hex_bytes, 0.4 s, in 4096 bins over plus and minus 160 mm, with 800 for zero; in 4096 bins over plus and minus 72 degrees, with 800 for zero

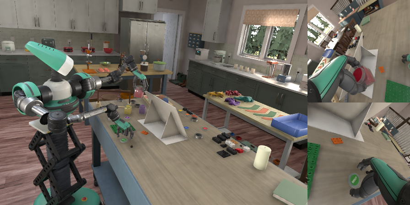R -139 733 1299, 0 100 0, 99 0 -13, 68, tips 15 5 124, 24 88 126, 6 89 125, -10 40 66, -21 39 60. L -66 459 1510, -1 100 0, -95 -1 31, 50, tips 15 -13 124, 24 -78 126, 6 -78 126, -10 -43 56, -22 -41 51. Base. Camera 770, 3 34 94, 100 -8 0

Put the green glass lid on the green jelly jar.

7B180485C8008007FA4A9800800800800800800800800800800800800800800800800800800800800800A2880381080D800800800800800800800800800800800800800800800
